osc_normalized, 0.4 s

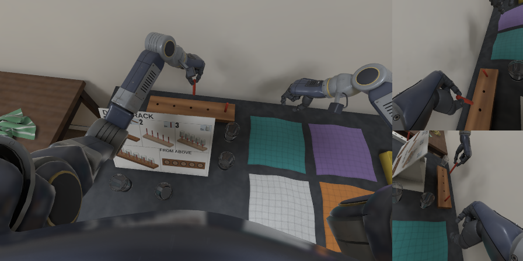R 494 -301 252, 0 -1 -100, 57 82 0, 14, tips 15 26 124, 15 68 126, 6 44 74, -10 40 66, -21 39 59. L 583 59 245, -1 1 -100, -71 70 1, 1, tips 15 -34 124, 16 -56 126, 6 -45 65, -10 -42 58, -22 -41 52. Base. Head 6 64. Camera 96 5 801, 43 4 -90, 10 -99 0

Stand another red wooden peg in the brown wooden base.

[0.000, -0.002, -0.001, 0.000, 0.000, 0.000, 0.70, 0.000, 0.000, 0.000, 0.000, 0.000, 0.000, 0.000, 0.000, 0.000, 0.000, 0.000, 0.000, 0.000, 0.000, 0.000, 0.030, -0.360, -0.174, -0.004, -0.007, -0.001, 0.99, 0.000, 0.000, 0.000, 0.000, 0.000, 0.000, 0.000, 0.000, 0.000, 0.000, 0.000, 0.000, 0.000, 0.000, 0.000, 0.000, 0.000, 0.000, 0.000, 0.000]
